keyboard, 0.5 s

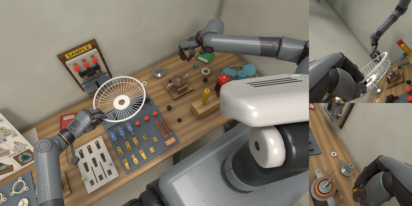R 95 739 677, 0 100 0, -85 0 52, 6, tips 17 34 123, 24 58 125, 6 55 125, -13 42 56. L -278 699 338, 43 73 53, -47 69 -56, 0, tips 17 -42 123, 24 -54 124, 6 -51 124, -14 -43 57. Base. Camera 928, -8 87 50, 100 9 0

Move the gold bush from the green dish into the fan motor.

R> a36 r4 s42 q5 x6
